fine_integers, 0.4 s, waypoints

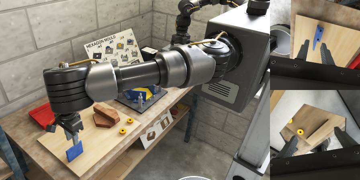R 531 -384 177, 0 0 -100, -45 -89 0, 100. L 444 518 124, 0 0 -100, 100 6 0, 32. Camera -144 808 786, 55 -62 -57, -74 -67 1
53097,-38432,17667,-30562,7197,36,10034,44352,51831,12421,-21498,-22873,23,3173

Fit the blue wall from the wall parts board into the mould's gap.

52978,-38323,18460,-30638,7097,27,10962,44699,51453,8921,-21517,-22885,18,3173
